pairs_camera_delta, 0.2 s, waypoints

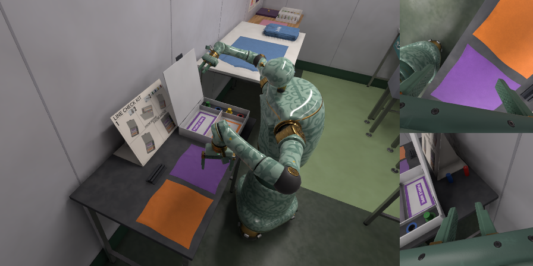R 11 -429 1648, -62 78 -7, -70 -52 50, 32. L 75 150 1058, -4 75 66, -100 -5 0, 110. Base. Camera 1765, 6 -75 -66

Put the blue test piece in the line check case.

R: position x=+0 y=+0 z=+1 rotation rx=-0.1 ry=-0.2 rz=-0.1 | L: position x=+0 y=+0 z=+0 | base forward=+0 left=+0 turn_left=+0.0
